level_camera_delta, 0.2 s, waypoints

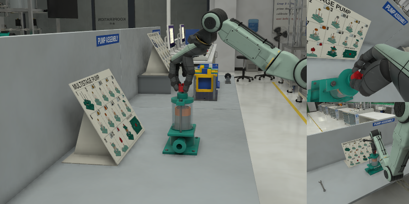R 102 223 1375, -1 100 0, -67 0 75, 17, tips 23 39 148, 32 74 149, 7 76 149, -14 52 68. Base. Camera 448, 0 20 98, 100 1 0

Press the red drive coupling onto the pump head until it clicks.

R501499500500500500487t500501500i500500500m500500500r500499500 B500500500
